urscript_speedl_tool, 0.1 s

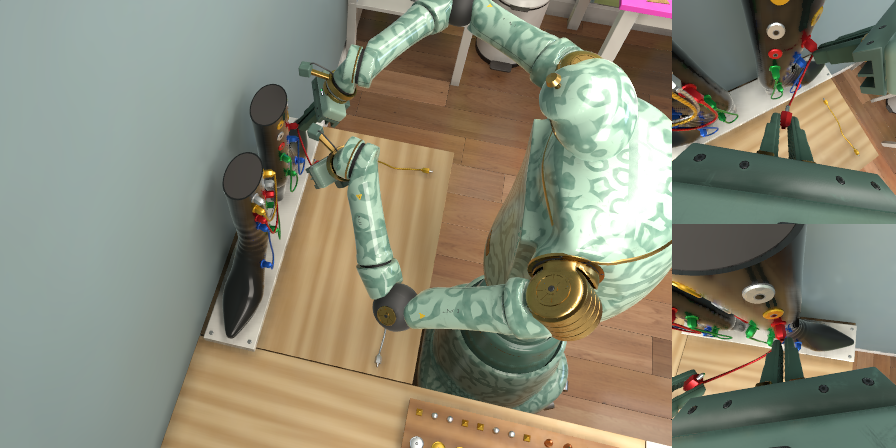R -53 1196 912, -57 82 -7, -12 0 99, 5. L -14 1190 788, -34 82 46, 81 0 59, 12. Base. Camera 1459, 1 88 48, 100 -2 0

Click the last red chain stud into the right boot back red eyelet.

speedl(in_tool([-0.028, -0.003, -0.017, 0.00, 0.00, 0.00]), a=5) # right
rq_move(238) # right
speedl(in_tool([0.000, 0.000, 0.000, 0.00, 0.00, 0.00]), a=5) # left
rq_move(255) # left
set_base([0.002, 0.000, 0.01])
